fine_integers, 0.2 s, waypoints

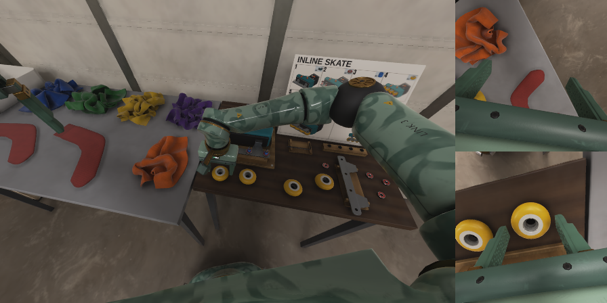R 447 -32 835, 0 -1 -100, 34 94 -1, 68. L 398 320 1108, 0 0 -100, -45 89 0, 110. Base. Camera 160 -12 1315, 60 -10 -80, -16 -99 0
44702,-3172,83544,5430,30894,-120,6827,39809,32035,110804,7334,-30519,-11,11000,0,0,0

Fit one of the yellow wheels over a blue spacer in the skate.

44644,-3148,81995,5399,30881,-79,6827,39813,32027,110808,7334,-30517,-12,11000,-6,11,1
